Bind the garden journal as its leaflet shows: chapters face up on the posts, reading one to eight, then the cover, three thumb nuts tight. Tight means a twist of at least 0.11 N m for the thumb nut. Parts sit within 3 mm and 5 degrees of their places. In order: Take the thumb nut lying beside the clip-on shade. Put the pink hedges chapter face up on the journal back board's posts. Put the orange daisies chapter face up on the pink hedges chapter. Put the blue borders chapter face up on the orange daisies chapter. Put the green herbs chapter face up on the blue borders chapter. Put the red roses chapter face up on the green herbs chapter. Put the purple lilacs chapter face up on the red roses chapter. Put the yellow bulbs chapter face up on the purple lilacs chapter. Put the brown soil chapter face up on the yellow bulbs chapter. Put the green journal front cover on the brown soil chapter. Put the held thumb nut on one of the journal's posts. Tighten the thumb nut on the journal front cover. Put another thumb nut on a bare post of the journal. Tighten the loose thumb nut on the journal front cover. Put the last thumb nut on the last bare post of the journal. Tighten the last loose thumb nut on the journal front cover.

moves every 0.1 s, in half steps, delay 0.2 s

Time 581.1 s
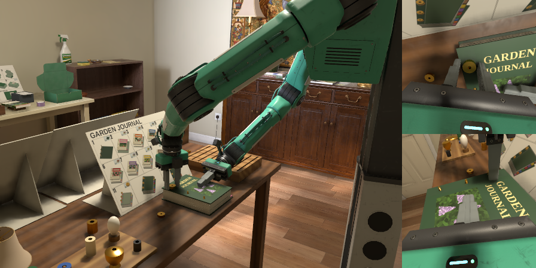C517 R501640549438531428424501565000e598567628 L475640544500600500572500569033e496543465

L500500500498390500500e514518499
L500500500498390500500
L502500502500390500500
L502500500500392500500
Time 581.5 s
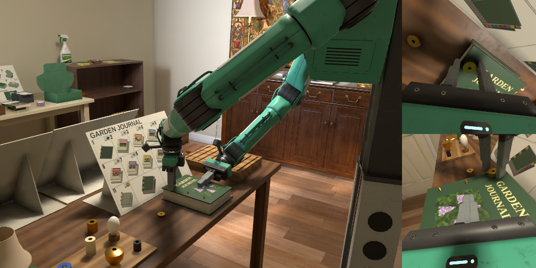C517 R501640549438531428424501565000e598567628 L475640543500600500498500600033e499548463

L500500498498390500500
L500500500498390500500
L500502500500390500500
L500500500500390500500e522520502
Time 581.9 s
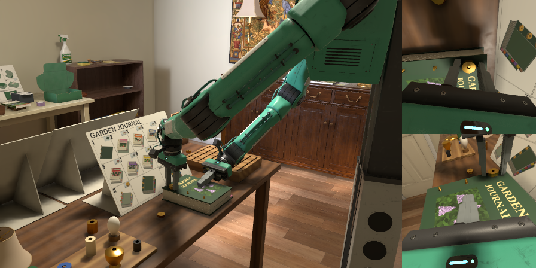C517 R501640549438531428424501565000e598567628 L475640543500600500424500565033e504553463

L500500500498390500500
L500500500498390500500
L500500500498390500500
L500500500500390500500
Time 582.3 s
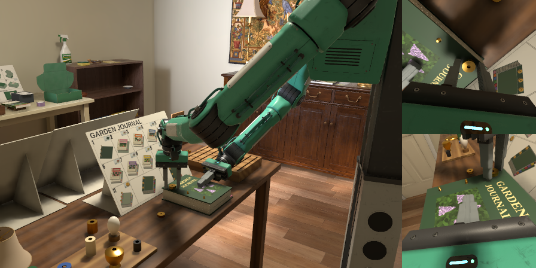C517 R501640549438531428424501565000e598567628 L475640544500600500400500498033e509558463

L500502498500392500500
L500500498498390500500e529520510
L500500500498392500500
L500500500500390500500
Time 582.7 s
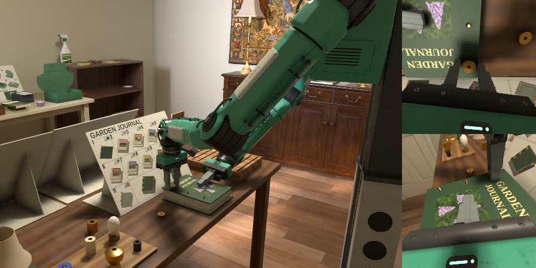C517 R501640549438531428424501565000e598567628 L475640543500600500434500425033e517564464

L502500500500390500500
L500500500498390500500
L500500500498390500500e532516523
L500500502498392500500
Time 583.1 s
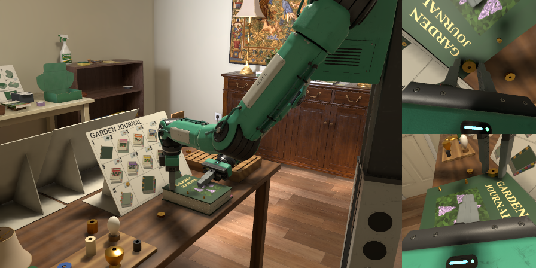C517 R501640549438531428424501565000e598567628 L475640543500600500521500402033e524569467

L500500502500390500500
L500500500500390500500
L500500498498398500500e532510527
L500500500498438500500
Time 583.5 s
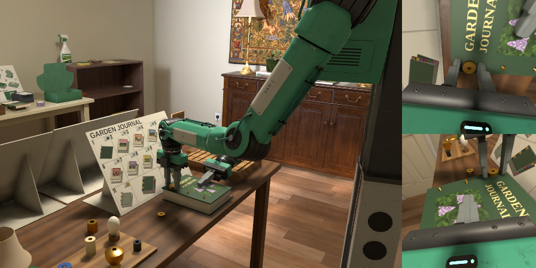C517 R501640549438531428424501565000e598567628 L475640544500600500586500450033e532572473

L498500498500478500500
L498500500
L500500498500500500484
L500500500
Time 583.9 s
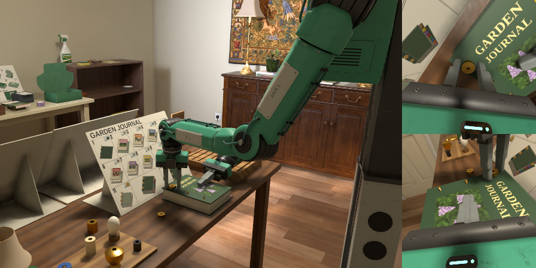C517 R501640549438531428424501565000e598567628 L475640544500600500600500497033e537574476

hold
hold
L500500500500508500492
L500500500500548500500
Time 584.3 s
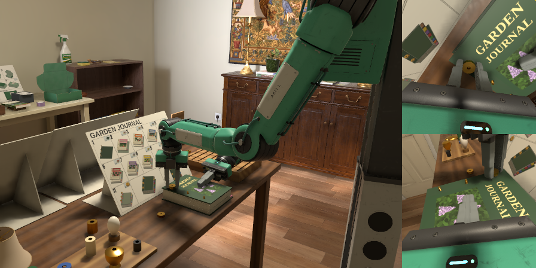C517 R501640549438531428424501565000e598567628 L475640544500600500600500497023e537574476

L500500498502588500500
L500500498502606500500e460486471
L498500498502610500500
L498500498502610502500
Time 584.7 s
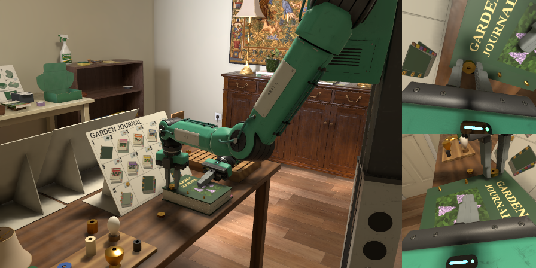C517 R501640549438531428424501565000e598567628 L475640544500600500593500463024e534573474

L498500498502608502500
L496500500502610502500e458480479
L496500500502610500500
L496500500502610500500
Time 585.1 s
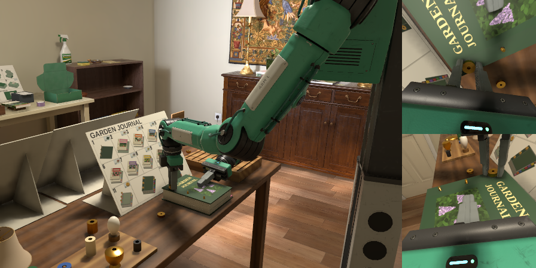C517 R501640549438531428424501565000e598567628 L475640543500600500526500403024e526569468

L496500500502610502500
L496500500502610502500
L496500502502610500500e465472489
L496500502502610500500
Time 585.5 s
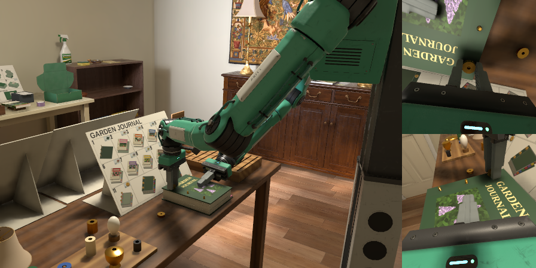C517 R501640549438531428424501565000e598567628 L475640543500600499446499416024e518565465

L496500502504610500500
L498500502504610500500
L498500502502610502500
L498500502502610502500
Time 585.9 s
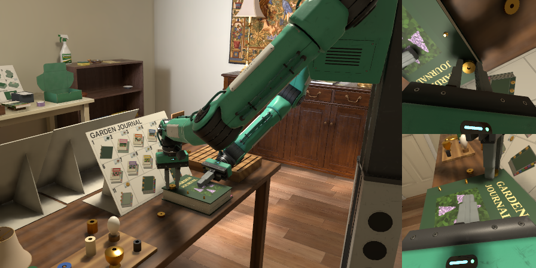C517 R501640549438531428424501565000e598567628 L475640543500600499401500483024e510559463

L498500502502610500500e470472500
L500500502502610500500
L500500500502610500500
L500500500502610500500
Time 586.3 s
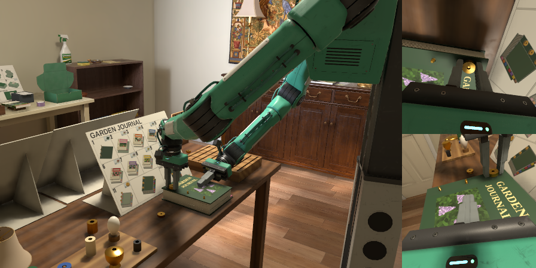C517 R501640549438531428424501565000e598567628 L475640543500600500421500561024e504554463

L500500500502612500500
L500498498502610500500
L500498498502610500500e480472504
L500498496502610500500
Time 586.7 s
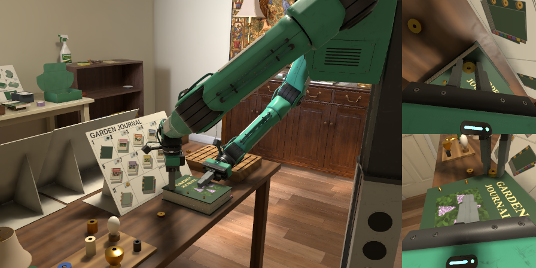C517 R501640549438531428424501565000e598567628 L475640544500600500493500600024e500549463

L500498496500612500500
L498498496500610500500
L498498494500602500500
L498498494500566500500
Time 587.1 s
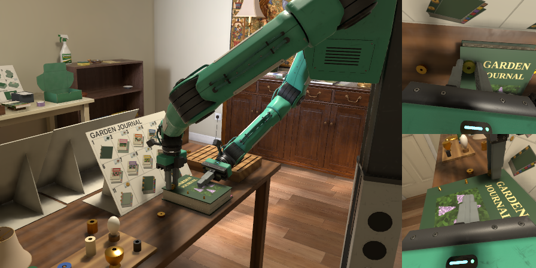C517 R501640549438531428424501565000e598567628 L475640544500600500569500573023e496544465

hold
hold
hold
L500500498500500500500
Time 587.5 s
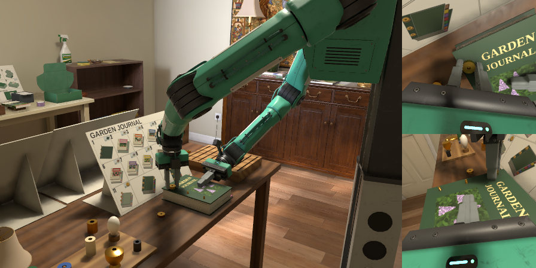C517 R501640549438531428424501565000e598567628 L475641544500600501591500541023e494542465

hold
hold
hold
L500500498
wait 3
L500500500500500500514
L500500500500500500509
hold
hold
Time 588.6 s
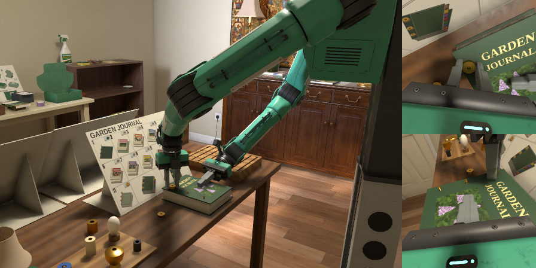C517 R501640549438531428424501565000e598567628 L475641544500600501591500541025e495542466

L498500498500490500500
L498498496498450500500
L498498494498410500500
L498500496500392500500
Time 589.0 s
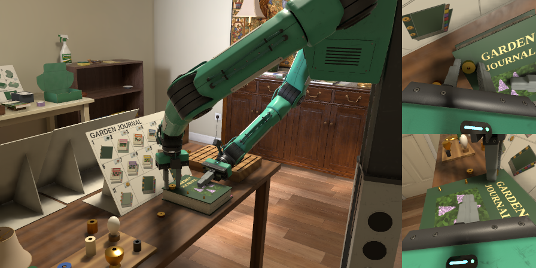C517 R501640549438531428424501565000e598567628 L475641544500600501590500543032e495542466

L498500498500390500500
L500500500500392500500
L502500500498390500500e516518499
L500500500498390500500
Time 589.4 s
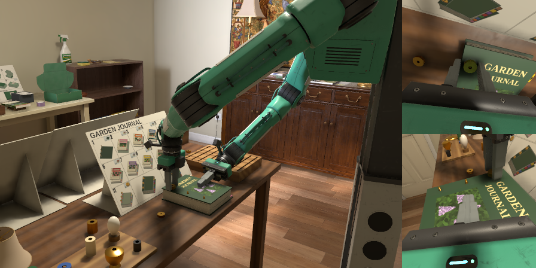C517 R501640549438531428424501565000e598567628 L475640543500600500537500593032e498546463

L500500502500400500500
L500500500500440500500
hold
hold
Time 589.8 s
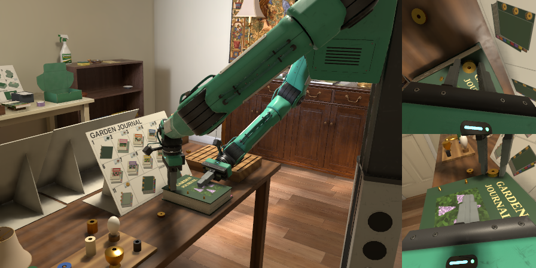C517 R501640549438531428424501565000e598567628 L475640544500600500459500591032e502551463

L498500500500502500484
hold
L500500500500500500500
hold
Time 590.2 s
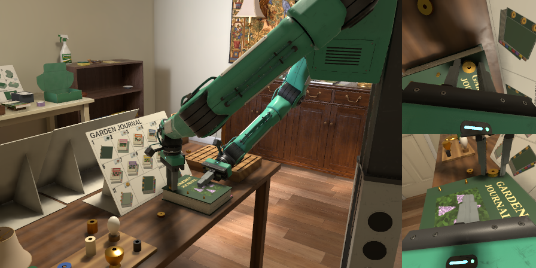C517 R501640549438531428424501565000e598567628 L475640543500600500451500587027e502551463

hold
L500500500500500500492
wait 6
L500500500500546500500
L500500500500592500500
L500500500502610500500
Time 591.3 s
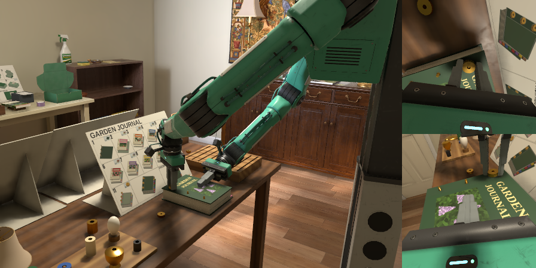C517 R501640549438531428424501565000e598567628 L475640544500600500451500587024e502551463

L500500500500500500500
hold
hold
hold
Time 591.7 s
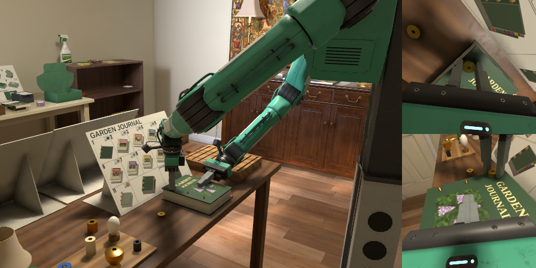C517 R501640549438531428424501565000e598567628 L475640544500600500484500599024e500549463

hold
L500500500500506500500
L500500500500546500500
L500500500500588500500
L498500498502606500500
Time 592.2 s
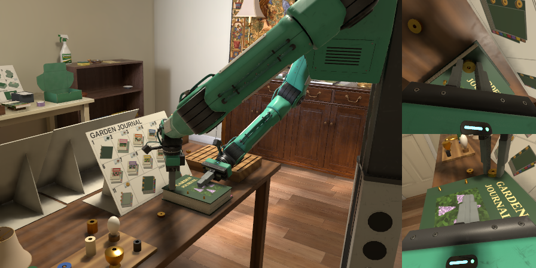C517 R501640549438531428424501565000e598567628 L475640544500600500484500599024e501550463

L498500498502610500500e480474504
L498500498500612500500
L498498498500602500500
L498498496500566500500
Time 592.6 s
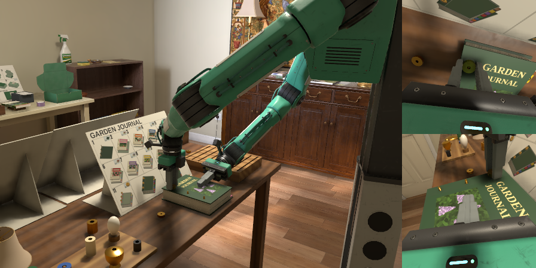C517 R501640549438531428424501565000e598567628 L475640544499600500554500584024e497545464

hold
hold
hold
L496500498500500500515
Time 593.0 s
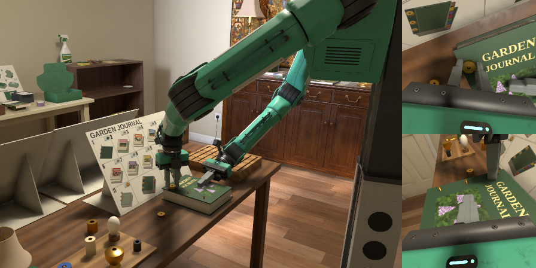C517 R501640549438531428424501565000e598567628 L475640544500600500588500548024e495543465

L496500498500500500510
hold
hold
L500496498500496500500
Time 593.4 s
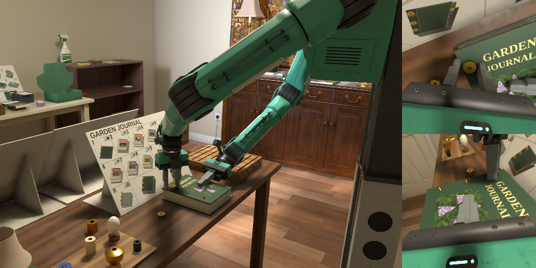C517 R501640549438531428424501565000e598567628 L475640544500600500588500548034e495542465

L500490498500492500500
L500486498500474500512
L500480500498450500500
L500480496498426500500
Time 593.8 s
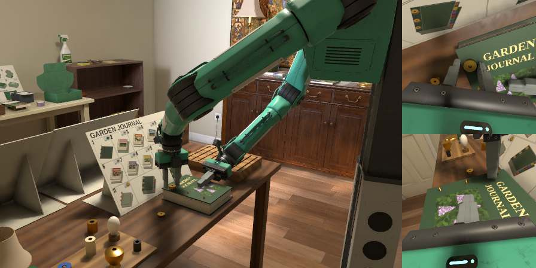C517 R501640549438531428424501565000e598567628 L475639544499600500586500550034e495542464

L499484492500410500500
L497492486500402498500e508514481
L496498480500398498500e510514479
L496498478498398500500
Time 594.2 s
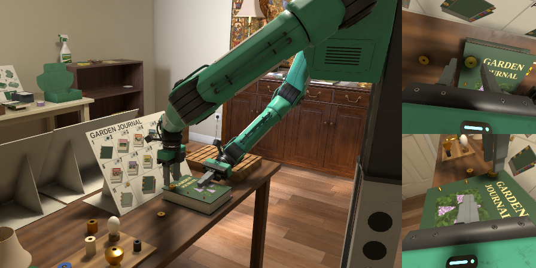C517 R501640549438531428424501565000e598567628 L475635543500600500542500591046e496544461

L496500476498398500500
L496502476500396500500
L498502476498398500500
L496500478498398500500
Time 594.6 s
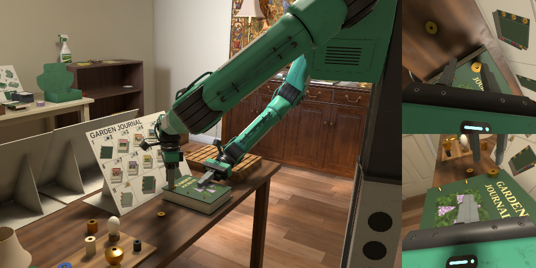C517 R501640549438531428424501565000e598567628 L473635538500600500466500594046e499548456

L494500477500398500500
L496502478500398500500
L496502478498398498500
L496504478498398498500
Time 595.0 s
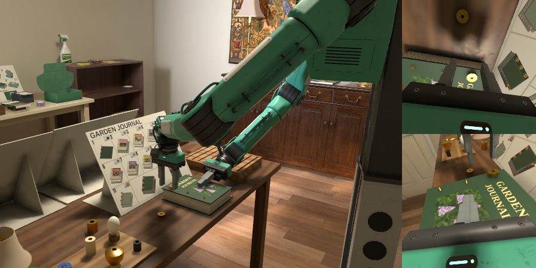C517 R501640549438531428424501565000e598567628 L472635533500600500410500544046e504553451

L496508480498400500500e525522488
L496510480498400500500e525522490
L496512480498400500500e531524494
L496512480498398500500
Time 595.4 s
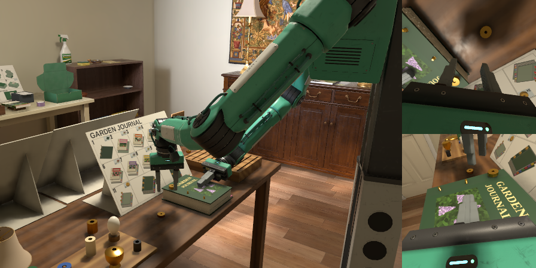C517 R501640549438531428424501565000e598567628 L472636528500600500405500469046e510559448

L497512482500400500500
L497514482500398500500
L497514482498398500500
L495512482498398500500
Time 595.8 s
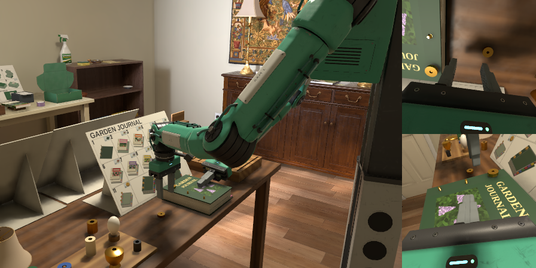C517 R501640549438531428424501565000e598567628 L471639523500600500453501412046e517564447

L496512480498398500500e534522507
L495512482498400500500e533520509
L495512482498400500500e537520513
L495514482498400500500e539520515
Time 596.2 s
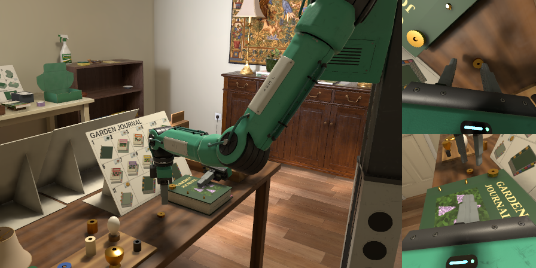C517 R501640549438531428424501565000e598567628 L470641520500600500519500402046e525570448

L497514482498398500500e539520519
L495512482498400500500
L495510482498404500500
L497510484498420500500
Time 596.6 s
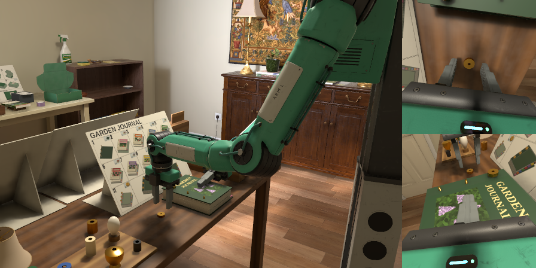C517 R501640549438531428424501565000e598567628 L469644515500600500587500451046e534574451

L499508488500442500500
L498504494500468500500
L498502498498488500500
hold
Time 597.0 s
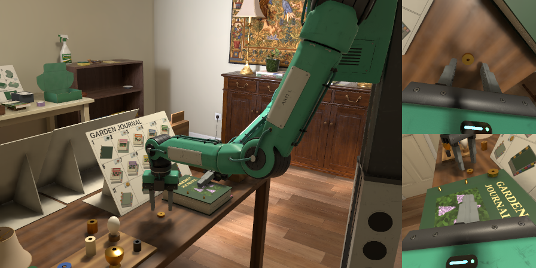C517 R501640549438531428424501565000e598567628 L468646512500600500600500502046e541577456

L500500500500500502500
hold
hold
L498504500
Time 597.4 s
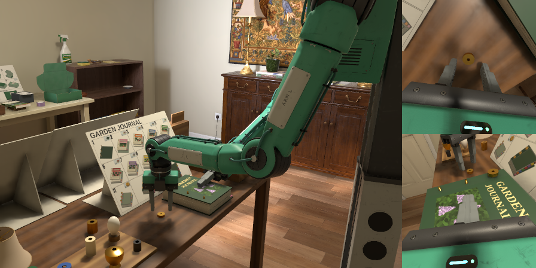C517 R501640549438531428424501565000e598567628 L468646512500600500600500505046e541577457

L498510502
L500518504
L500524504
L500524502
